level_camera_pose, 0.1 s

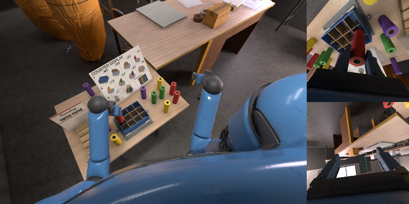R 281 564 505, 17 60 78, -98 0 21, 94. L -209 666 321, 4 96 29, -99 0 14, 40. Base. Camera 1755, 0 86 51, 100 0 0
R570641376517560578402500521094 L448667330504596529401500514040 B500500500

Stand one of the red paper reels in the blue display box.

L448667330504596529401500514000
